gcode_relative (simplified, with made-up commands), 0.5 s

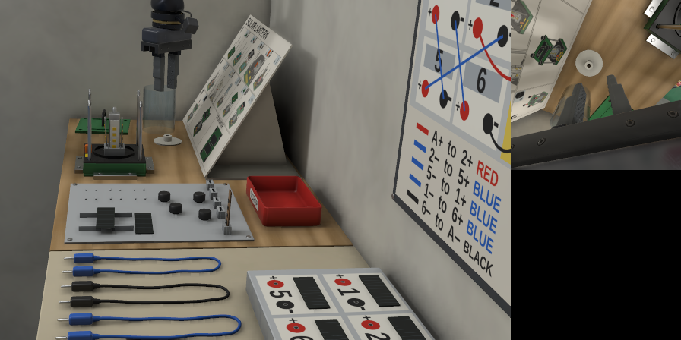R 548 187 933, 0 0 -100, -69 -72 0, 32. Base. Camera 425 -1413 1283, 19 93 -31, 98 -18 7

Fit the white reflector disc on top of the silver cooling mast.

G91 G1 X7.5 Y11.8 Z-81.0 A-0.3 B0.2 C-2.9 S32.0
